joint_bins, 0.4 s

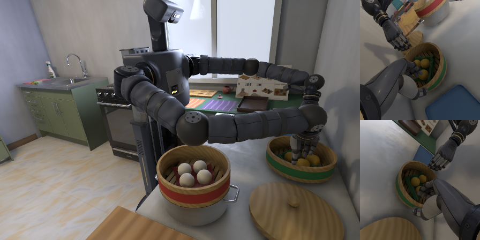R joints 72 16 -70 57 97 -70 -55, 621 -15 111, -1 0 -100, 3 100 0, 37, tips 15 21 124, 21 73 125, 4 73 125, -13 74 121, -28 76 109. L joints 82 35 -94 54 127 -72 -82, 625 215 110, -1 -1 -100, 2 100 -1, 38, tips 15 -20 124, 21 -73 125, 4 -73 125, -13 -74 122, -27 -76 110. Torso joints 677. Base. Camera 609 -677 521, -53 75 -39, 83 55 -8

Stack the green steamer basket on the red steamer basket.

128 123 128 120 128 128 124 99 128 128 128 128 128 128 128 128 128 128 128 128 128 128 128 126 125 129 119 129 125 122 101 128 128 128 128 128 128 128 128 128 128 128 128 128 128 128 128 128 128 128
